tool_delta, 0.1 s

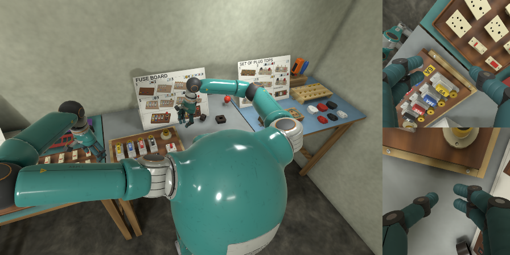R 11 757 756, -14 98 -10, -60 0 80, 20, tips 0 -19 147, 12 18 148, -12 17 148. L -364 685 481, 0 100 1, -88 -1 47, 61, tips 0 40 145, 12 -39 146, -12 -38 146. Base. Camera 856, 4 72 69, 100 -6 0

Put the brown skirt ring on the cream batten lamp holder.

R457499498493519527534t500483499i500518499m500518499 L500500500500500500501t500501500i500500500m500500500 B500500500
